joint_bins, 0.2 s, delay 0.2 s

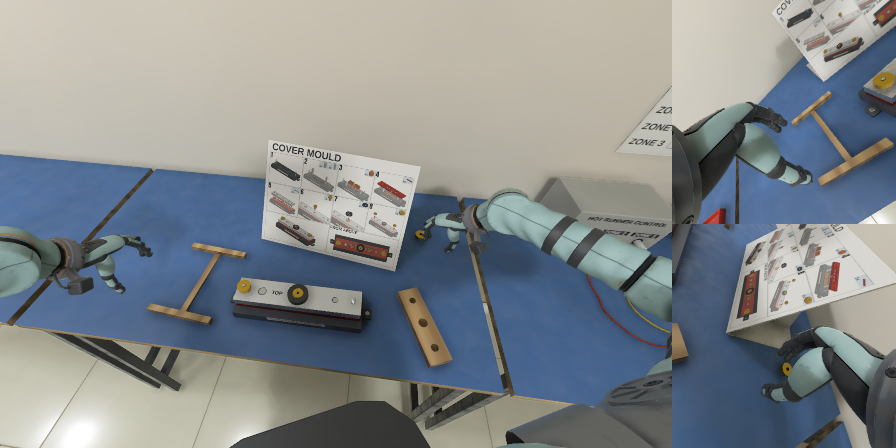R joints 13 69 -23 97 88 -52 4, 452 -399 95, -1 1 -100, 91 42 -1, 44, tips 13 11 104, 20 68 105, 5 68 105. L joints 48 75 -56 107 78 -49 41, 500 273 172, 1 -6 -100, -92 39 -4, 70, tips 13 2 104, 20 -81 105, 5 -81 106. Torso joints 320. Base. Head -16 45. Camera 98 -23 649, 64 -19 -74, -27 -96 1

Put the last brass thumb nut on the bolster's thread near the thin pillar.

152 108 125 84 140 118 94 142 128 128 128 128 128 128 128 128 128 128 128 128 129 128 128 129 220 128 128 128 128 128 128 128 128 128 128 128 128 128 128 128
